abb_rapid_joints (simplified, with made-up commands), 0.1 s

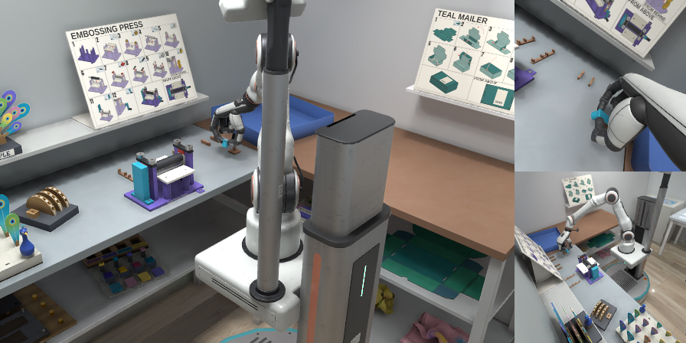R joints 45 19 106 36 49 -90, 560 -308 56, 1 11 -99, 100 3 1, 4, tips 23 46 154, 29 82 156, 9 62 90, -14 59 81, -31 59 73. Torso joints 401. Base. Camera -752 971 889, 60 -66 -46, -73 -68 2
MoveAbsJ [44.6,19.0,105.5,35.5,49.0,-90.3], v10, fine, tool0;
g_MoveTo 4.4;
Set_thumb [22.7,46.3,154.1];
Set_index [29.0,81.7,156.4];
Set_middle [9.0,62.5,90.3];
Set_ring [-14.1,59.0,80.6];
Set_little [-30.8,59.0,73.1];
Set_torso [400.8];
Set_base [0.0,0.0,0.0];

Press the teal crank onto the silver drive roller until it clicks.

MoveAbsJ [47.0,22.1,103.9,35.9,62.3,-91.1], v200, fine, tool0;
g_MoveTo 0.0;
Set_thumb [27.5,67.8,144.4];
Set_index [29.6,60.8,144.2];
Set_middle [9.0,64.1,88.7];
Set_ring [-14.2,59.8,80.5];
Set_little [-30.5,59.4,72.5];
